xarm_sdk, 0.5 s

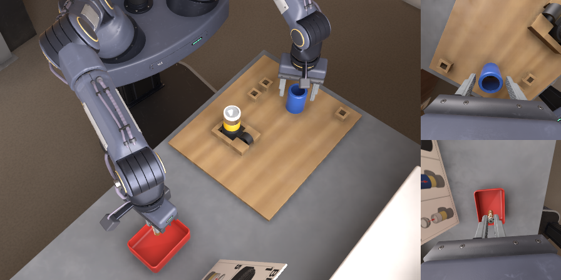R 617 -408 864, 0 0 -100, -99 -15 0, 13. L 546 99 819, 0 0 -100, -79 -62 0, 68. Base. Camera 1027 -575 1844, -42 34 -84, 64 77 -2
right.set_servo_cartesian([617.2, -407.7, 864.2, -180.0, -0.2, -81.3])
right.set_gripper_position(100)
left.set_servo_cartesian([545.9, 99.1, 818.9, -180.0, -0.1, -51.8])
left.set_gripper_position(526)
base.move(0.0, 0.0, 0.0)

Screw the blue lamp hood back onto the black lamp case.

right.set_servo_cartesian([617.0, -407.7, 864.4, -180.0, -0.2, -81.3])
right.set_gripper_position(62)
left.set_servo_cartesian([545.6, 99.0, 816.5, -179.9, -0.2, -51.8])
left.set_gripper_position(309)
base.move(0.1, 0.0, 0.0)
